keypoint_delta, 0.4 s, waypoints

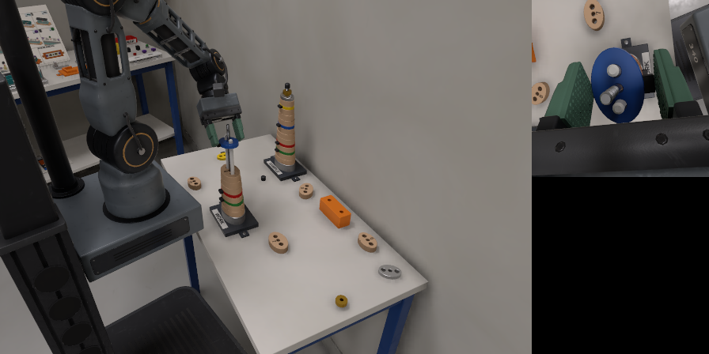R -95 458 849, 27 77 -58, -90 0 -43, 56. Base. Camera 723, 0 56 83, 100 0 0

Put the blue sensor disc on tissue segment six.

R488535523515453460523453463 B500500500
